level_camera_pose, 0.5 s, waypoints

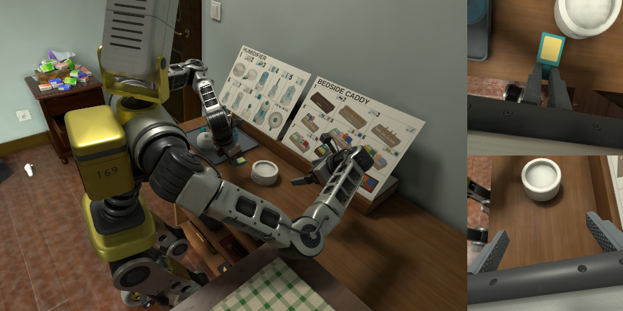R 275 613 737, -42 72 56, 69 -14 71, 110. L 39 669 840, 28 94 19, 57 0 -82, 11. Base. Camera 759, 4 60 80, 100 -6 0
R569653434458572556569486571110 L510667460528594519557500418011 B500500500

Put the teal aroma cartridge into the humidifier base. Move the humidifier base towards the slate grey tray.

R570653433454569556577500563110 L510671460528594519557500418008
